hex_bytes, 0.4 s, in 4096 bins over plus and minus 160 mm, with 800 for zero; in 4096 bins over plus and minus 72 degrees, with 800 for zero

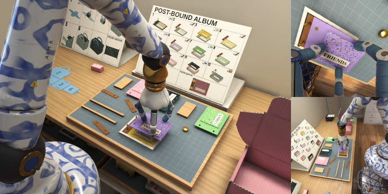R 29 573 571, 0 100 1, 83 0 -56, 64, tips 0 -38 146, 36 18 146, -36 19 146. Base. Camera 658, 0 63 78, 100 0 0

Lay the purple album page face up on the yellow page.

7E67D3802800800800A72800800800800800800800800800800800800
